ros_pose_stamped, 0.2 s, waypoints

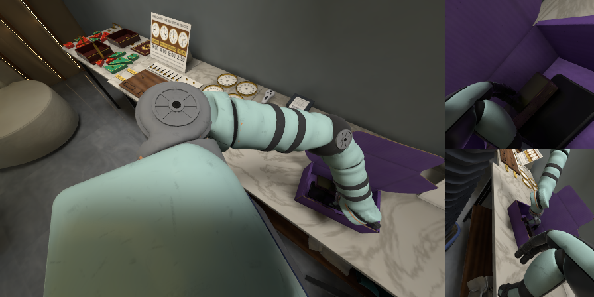R 366 -356 201, 0 0 -100, 25 97 0, 44, tips 13 11 105, 18 68 105, 4 68 105. L 505 2 29, 3 2 -100, -83 -55 -3, 81, tips 13 3 104, 18 -100 99, 3 -94 102. Base. Head 63 58. Camera 40 60 670, 21 48 -85, 89 -45 -3
right_pose: {position: {x: 0.3658, y: -0.3558, z: 0.2015}, orientation: {x: -0.127, y: -0.992, z: -0.002, w: 0.001}}
right_gripper: {position: 0.0436}
right_thumb: {thumb_x: 0.0127, thumb_y: 0.0113, thumb_z: 0.1046}
right_index: {index_x: 0.0175, index_y: 0.0675, index_z: 0.1052}
right_middle: {middle_x: 0.0036, middle_y: 0.0675, middle_z: 0.1054}
left_pose: {position: {x: 0.5048, y: 0.0015, z: 0.0288}, orientation: {x: -0.881, y: 0.472, z: -0.007, w: 0.014}}
left_gripper: {position: 0.0806}
left_thumb: {thumb_x: 0.0127, thumb_y: 0.0031, thumb_z: 0.1044}
left_index: {index_x: 0.0181, index_y: -0.1000, index_z: 0.0986}
left_middle: {middle_x: 0.0028, middle_y: -0.0938, middle_z: 0.1023}
base: {forward: 0.0000, left: 0.0000, turn_left: 0.000}
head: {pan: 1.103, tilt: 1.008}

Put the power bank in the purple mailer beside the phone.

right_pose: {position: {x: 0.3642, y: -0.3566, z: 0.2018}, orientation: {x: -0.127, y: -0.992, z: -0.008, w: -0.001}}
right_gripper: {position: 0.0432}
right_thumb: {thumb_x: 0.0128, thumb_y: 0.0113, thumb_z: 0.1046}
right_index: {index_x: 0.0175, index_y: 0.0677, index_z: 0.1052}
right_middle: {middle_x: 0.0036, middle_y: 0.0677, middle_z: 0.1054}
left_pose: {position: {x: 0.5000, y: 0.0000, z: 0.0231}, orientation: {x: -0.883, y: 0.469, z: -0.001, w: 0.000}}
left_gripper: {position: 0.0687}
left_thumb: {thumb_x: 0.0127, thumb_y: 0.0031, thumb_z: 0.1047}
left_index: {index_x: 0.0180, index_y: -0.0818, index_z: 0.1051}
left_middle: {middle_x: 0.0038, middle_y: -0.0740, middle_z: 0.1058}
base: {forward: -0.0003, left: -0.0001, turn_left: -0.001}
head: {pan: 1.086, tilt: 1.005}
